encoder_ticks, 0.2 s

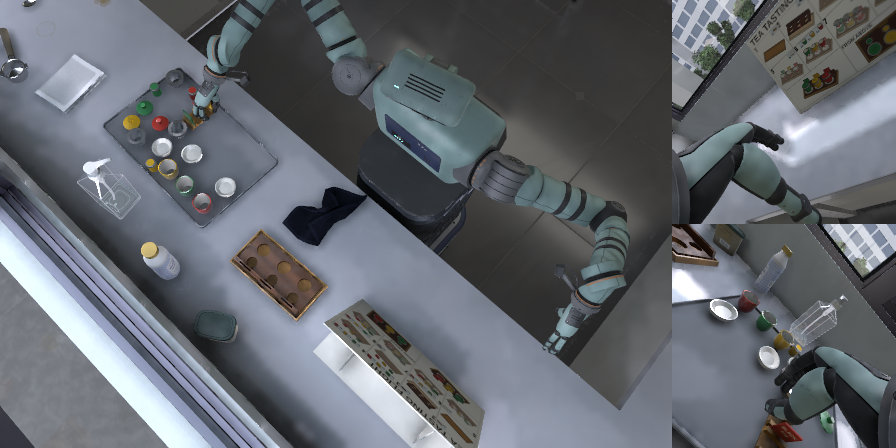R joints 59 133 -71 120 118 -27 13, 404 -501 95, 3 0 -100, 100 -4 3, 19, tips 13 23 104, 18 55 105, 3 55 105. L joints -35 57 80 124 117 -109 48, 253 563 145, 0 -1 -100, -94 -34 0, 81, tips 13 10 103, 18 -89 104, 3 -89 105. Torso joints 170. Base. Camera 781 306 1479, -26 -22 -94, -68 73 2
2720,3563,1246,3411,3387,1737,2195,19,13,23,104,18,55,105,3,55,105,1650,2696,2960,3453,3384,809,2592,81,13,10,103,18,-89,104,3,-89,105,170,0,0,2048

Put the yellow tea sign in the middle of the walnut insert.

2808,3581,1137,3339,3538,1684,2008,19,12,23,104,18,55,105,3,55,105,1650,2697,2960,3454,3384,809,2592,81,13,10,103,18,-89,104,3,-89,105,170,0,0,2048
